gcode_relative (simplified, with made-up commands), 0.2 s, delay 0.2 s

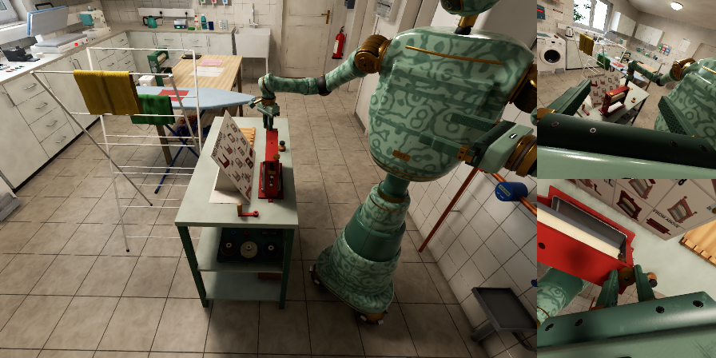R 190 -600 237, -1 0 -100, -12 -99 0, 25. L 438 101 592, -21 -98 -7, -97 20 9, 110. Base. Camera 1022 150 834, -58 -51 -64, -68 74 2

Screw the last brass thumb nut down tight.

T1 G91 G1 X0.0 Y0.1 Z0.0 A-0.5 B0.0 C-22.7 S0.0
